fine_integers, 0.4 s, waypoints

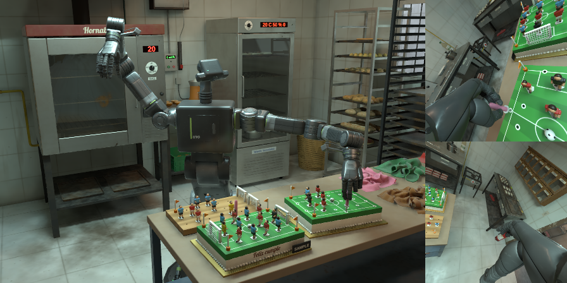R 376 -333 591, 0 0 -100, 100 0 0, 96, tips 15 -12 123, 21 106 124, 4 106 125, -13 107 122, -28 104 102. L 508 619 137, -3 9 -100, -98 20 4, 3, tips 15 -36 124, 24 -55 125, 6 -54 125, -10 -42 56, -22 -42 51. Base. Camera 1995 283 756, -96 -12 -26, -12 99 -1
37572,-33272,59123,22222,22182,-48,9600,1493,-1202,12307,2112,10564,12424,394,10632,12533,-1255,10667,12163,-2815,10435,10223,50819,61887,13660,-19585,24082,1334,328,1471,-3622,12407,2365,-5466,12521,581,-5434,12534,-1046,-4207,5631,-2196,-4198,5103,0,0,0

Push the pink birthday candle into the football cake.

37592,-33281,59111,22227,22185,-42,9600,1492,-1200,12307,2112,10562,12425,393,10631,12533,-1256,10666,12164,-2816,10434,10224,50884,61981,12132,-19580,24077,1342,0,1585,-4301,12179,2265,-5054,12370,561,-5121,12402,-1068,-4228,5619,-2153,-4199,5086,2,0,1
